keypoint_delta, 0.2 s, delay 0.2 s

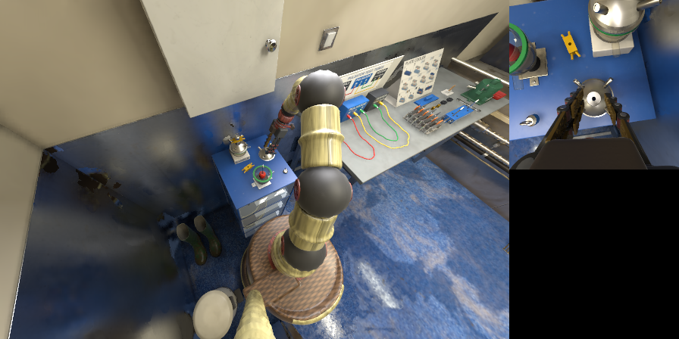R 81 795 638, -32 94 -12, -35 0 94, 44. Camera 855, 0 85 52, 100 0 0

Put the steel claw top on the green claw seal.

R500500499493501523509500480
